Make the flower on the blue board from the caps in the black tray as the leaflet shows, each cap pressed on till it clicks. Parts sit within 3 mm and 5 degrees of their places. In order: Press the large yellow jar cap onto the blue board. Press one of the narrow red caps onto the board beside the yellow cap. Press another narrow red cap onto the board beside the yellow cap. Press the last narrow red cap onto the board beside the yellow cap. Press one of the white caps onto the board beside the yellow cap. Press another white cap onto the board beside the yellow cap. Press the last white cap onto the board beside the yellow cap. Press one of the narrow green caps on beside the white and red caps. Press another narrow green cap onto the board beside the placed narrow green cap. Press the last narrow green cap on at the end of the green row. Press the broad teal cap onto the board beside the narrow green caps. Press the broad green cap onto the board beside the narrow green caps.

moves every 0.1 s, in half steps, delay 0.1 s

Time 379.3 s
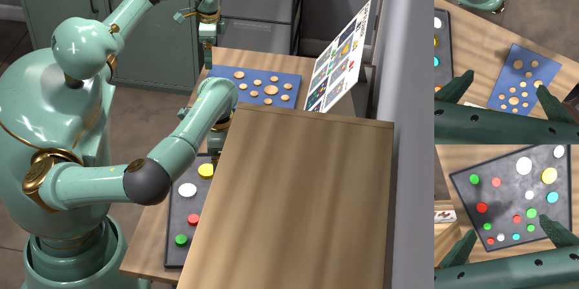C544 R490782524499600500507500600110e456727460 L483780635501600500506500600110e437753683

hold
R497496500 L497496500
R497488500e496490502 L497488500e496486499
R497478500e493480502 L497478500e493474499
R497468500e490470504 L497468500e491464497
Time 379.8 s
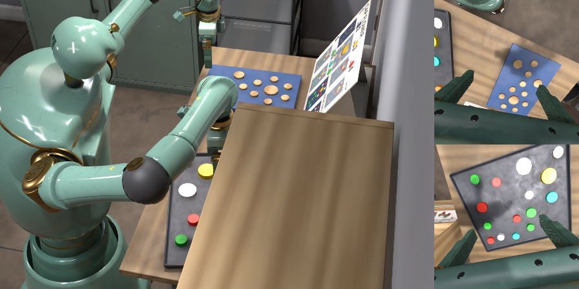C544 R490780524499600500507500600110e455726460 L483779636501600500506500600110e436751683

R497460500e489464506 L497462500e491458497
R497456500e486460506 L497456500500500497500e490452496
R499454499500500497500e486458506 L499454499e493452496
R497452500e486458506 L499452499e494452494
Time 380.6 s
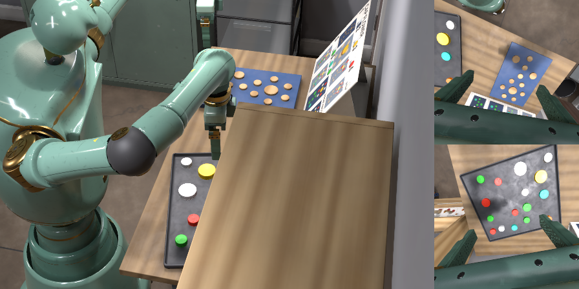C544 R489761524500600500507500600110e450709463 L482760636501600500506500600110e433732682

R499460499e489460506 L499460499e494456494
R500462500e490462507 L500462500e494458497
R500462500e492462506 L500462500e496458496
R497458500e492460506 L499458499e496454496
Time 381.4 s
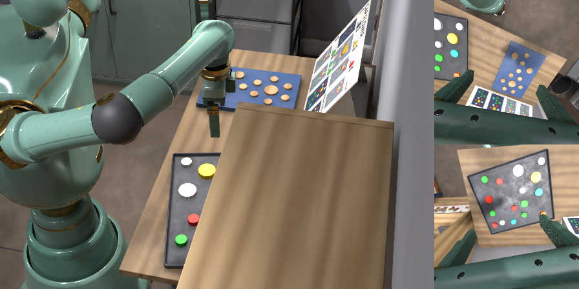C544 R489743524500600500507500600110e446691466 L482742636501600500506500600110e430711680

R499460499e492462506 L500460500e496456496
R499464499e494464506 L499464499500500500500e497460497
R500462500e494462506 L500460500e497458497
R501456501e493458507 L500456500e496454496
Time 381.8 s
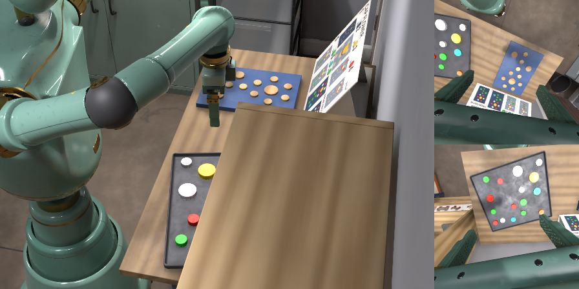C544 R489735524500600500507500600110e444682468 L482734635501600500506500600110e429702679

R500460500e494460506 L499462499e496456496
R497460500e494460506 L499460499e496454496
R499462499e494460506 L500460500e496456496
R500464500e496464504 L500462500e497460497
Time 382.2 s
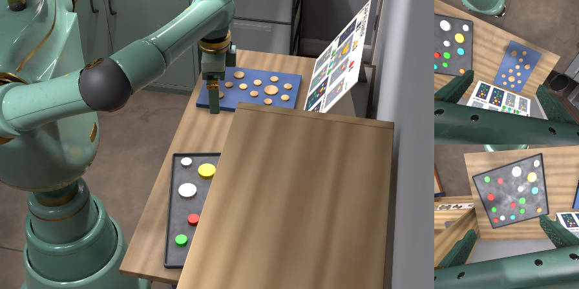C544 R489726524500600500507500600110e442673469 L483725635501600500506500600110e428692678

R500466500e497464506 L500466500e497460497
R500470500501500501500e497466503 L500470500500500500500e496462499
R500478500e500476503 L500478500e497470500
R500488500500500500500e500486503 L500488500e499482499
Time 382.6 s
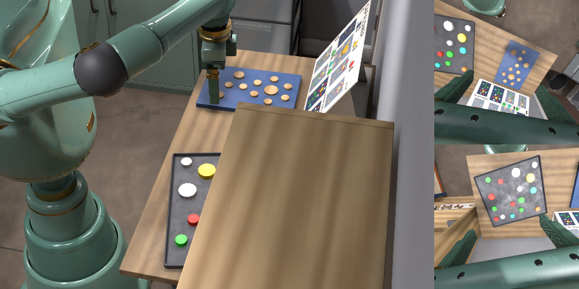C544 R490719524499600500507500600110e442665470 L483718635501600500506500600110e427683678

hold
hold
hold
hold
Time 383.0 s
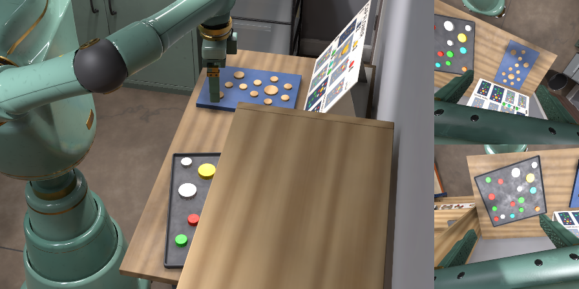C544 R490718524499600500507500600110e442663470 L483717635501600500506500600110e427681678

R499498499
B501500495
B502501486
B503501476
B505501465
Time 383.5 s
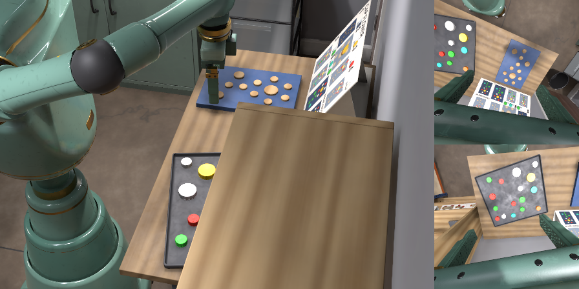C544 R489718522499600500509500600110e440663469 L485717633501600500508500600110e430681677

B506502455
B507502447
B509502440
B509502434
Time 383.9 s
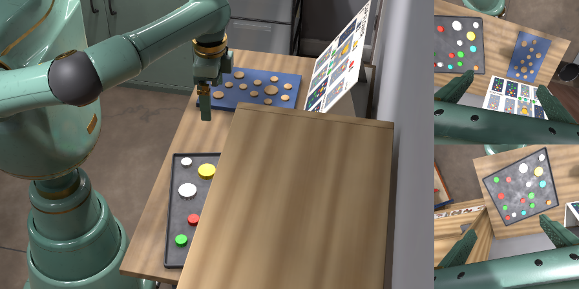C544 R487718506499600500522500598110e431663461 L497717618501600500521500598110e448681668

B510503428
B511503425
B511502423
B511502422
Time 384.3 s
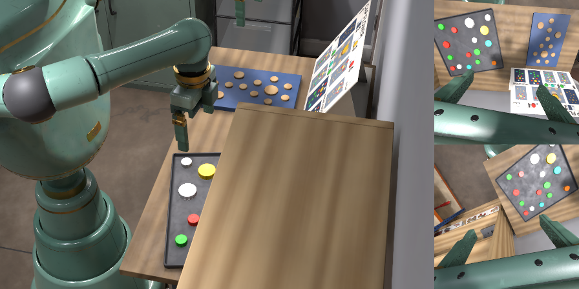C544 R478718483499600500543500590110e414663451 L512717590501600500542500591110e476681649

B510503423
B510503426
B510503431
L499500501 B509502437
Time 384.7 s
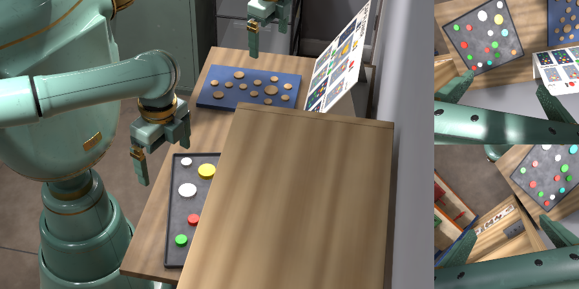C544 R463718461500600500563500578110e392663444 L521717556501600500562500578110e500681623

B508502443
B507502451
B506501460
B504501470
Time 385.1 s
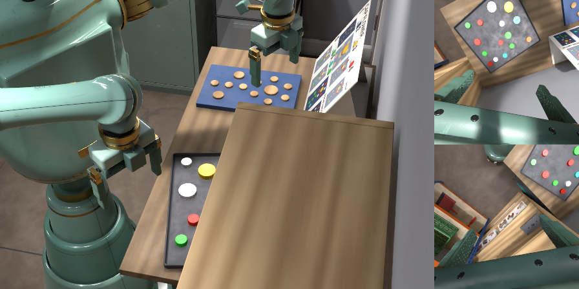C544 R448718446500600501576500565110e376663443 L523717530501600500575500566110e513681599

B502501481
B501501491
hold
hold
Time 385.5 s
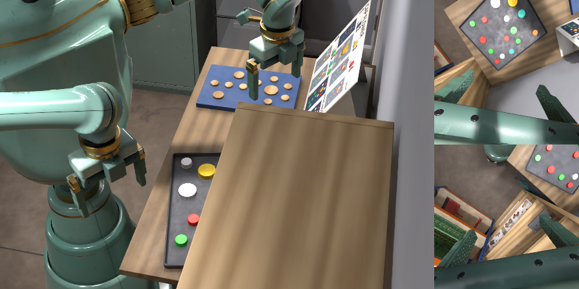C544 R442718442500600501580500560110e370663443 L522717521501600500579500561110e517681590

hold
hold
hold
L499504501
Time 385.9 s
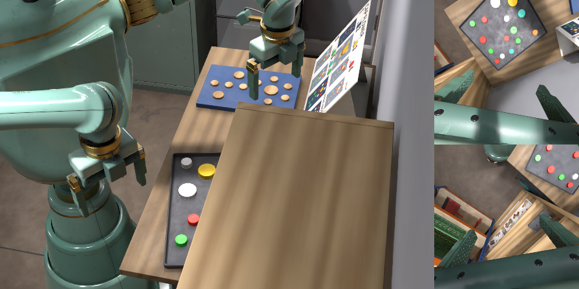C544 R442718442500600500580500560110e370663443 L522717521501600499579500561110e517681590

L499512499
L497520497501498501500
L496530496e506522494
L493540496501498501500e507530493
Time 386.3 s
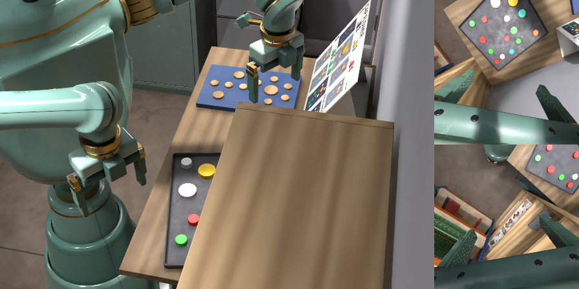C544 R442718442500600500580500560110e370663443 L522720520500600500579500562110e517682590

L491548497501498501500e506530497
L491554497501496501500e506534500
L490562499503496503500e507544498
Re500500500 L487570502502496504500e504550501
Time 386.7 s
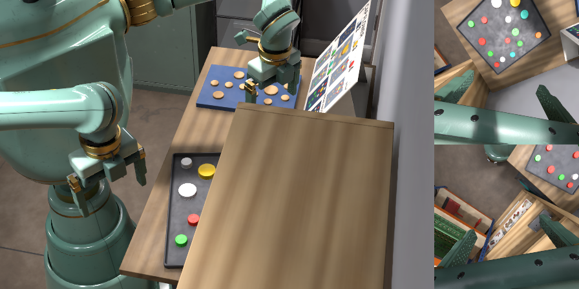C544 R442718442500600500580500560110e370663443 L520731519499600501577500563110e519689589

L485574505500494503500e502550507
L483576506500494503500e500554508
L479580510500492503500e497558511
L478580515500490503500e495558517
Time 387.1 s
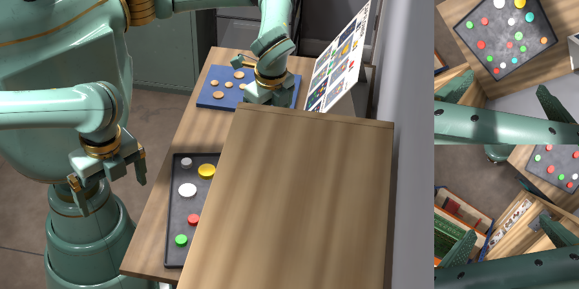C544 R442718442500600500580500560110e370663443 L517747520497600503575501566110e519700590

L478578517499492501500e492552523
L475578523499492501500e489550526
L475574526499490501500e485552530
L474572530500488500500e484548531
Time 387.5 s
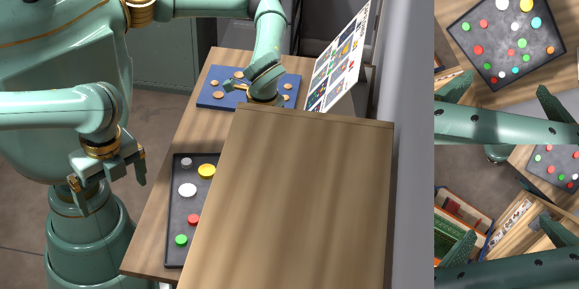C544 R442718442500600501580500560110e370663443 L513765524495600502570502571110e518712595

L474568533499488499500e481542534
L475562535499490499500e480536536
L475556535499490499500e480530536
L477550536499490499500e480526536
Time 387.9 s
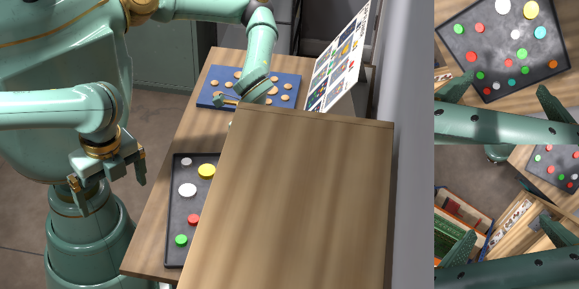C544 R442718442500600501580500560110e370663443 L507780531495600501564502577110e514722602

L480544536500492497500e480522536
L481538534500492497500e481518532
L482532533500492497500e482512530
L485526530500494497500e484508529
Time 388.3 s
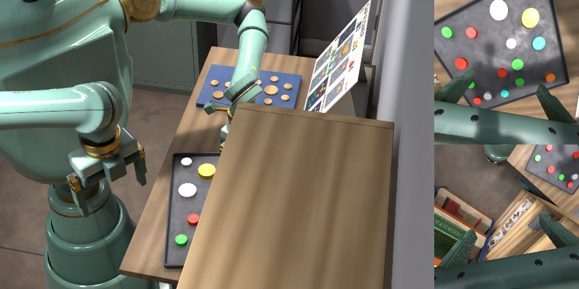C544 R442718442500600501580500560110e370663443 L503791539497600501558501581110e509727610

L486522526500494497500e486506523
L486518523e488504522
L492514520500496497500e489504517
L493510516e492502514
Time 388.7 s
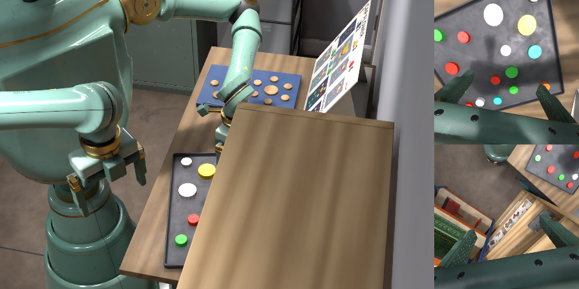C544 R442718442500600501580500560110e370663443 L500796544499600500555500584110e506729615

L493506510e496500510
L497502506e497500506
hold
L499500501
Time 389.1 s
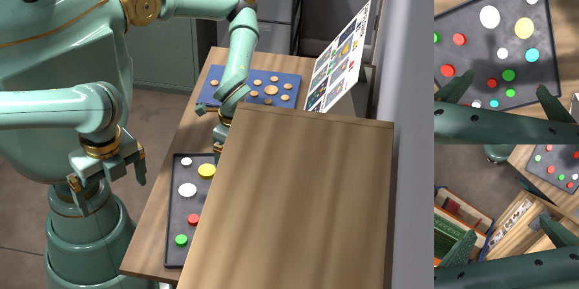C544 R442718442500600500580500560110e370663443 L499798547500600500554500584110e505729617

hold
hold
L490506507500500500461
L478514517
L467522526
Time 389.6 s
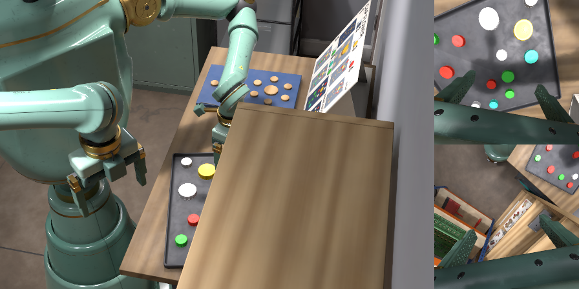C544 R442718442500600500580500560110e370663443 L497799548500600500554500584089e504729618

L460526533
L454532539499498499500
L449536542
L447540541
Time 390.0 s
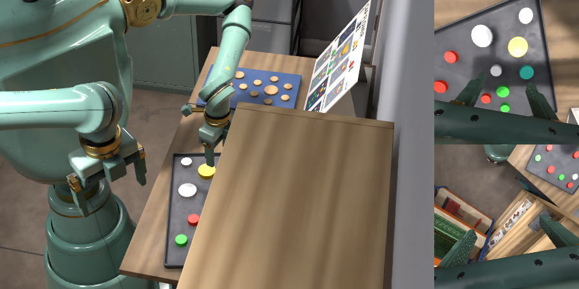C544 R442718442500600501580500560110e370663443 L488806556500600500553500585071e502727622

L453542538
L463540531
L475536520
L486528512
